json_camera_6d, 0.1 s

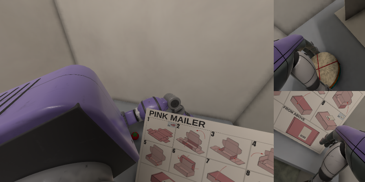R 320 366 125, -1 86 51, 36 -47 81, 96, tips 15 -12 123, 21 104 125, 4 107 125, -13 107 122. L 283 233 535, 3 86 51, -98 -8 19, 84, tips 15 3 125, 21 -96 125, 4 -96 125, -12 -91 122. Base. Head 66 31. Camera 494, 0 -85 -52
{"right": {"position": [0.320, 0.366, 0.125], "rotation": [-0.934, -0.192, 0.301, 0.356, -0.474, 0.805], "gripper": 0.096, "thumb": [0.015, -0.012, 0.123], "index": [0.021, 0.104, 0.125], "middle": [0.004, 0.107, 0.125], "ring": [-0.013, 0.107, 0.122]}, "left": {"position": [0.283, 0.233, 0.535], "rotation": [-0.206, 0.509, -0.836, -0.978, -0.077, 0.193], "gripper": 0.084, "thumb": [0.015, 0.003, 0.125], "index": [0.021, -0.096, 0.125], "middle": [0.004, -0.096, 0.125], "ring": [-0.012, -0.091, 0.122]}, "base": [0.000, 0.000, 0.000], "head": [1.149, 0.548]}

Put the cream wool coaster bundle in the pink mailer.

{"right": {"position": [0.320, 0.366, 0.125], "rotation": [-0.934, -0.192, 0.301, 0.356, -0.474, 0.805], "gripper": 0.096, "thumb": [0.015, -0.012, 0.124], "index": [0.021, 0.105, 0.125], "middle": [0.004, 0.107, 0.125], "ring": [-0.013, 0.107, 0.122]}, "left": {"position": [0.283, 0.223, 0.528], "rotation": [-0.206, 0.509, -0.836, -0.978, -0.077, 0.194], "gripper": 0.069, "thumb": [0.015, -0.013, 0.126], "index": [0.020, -0.086, 0.126], "middle": [0.004, -0.089, 0.125], "ring": [-0.012, -0.091, 0.122]}, "base": [0.000, 0.000, 0.000], "head": [1.149, 0.548]}
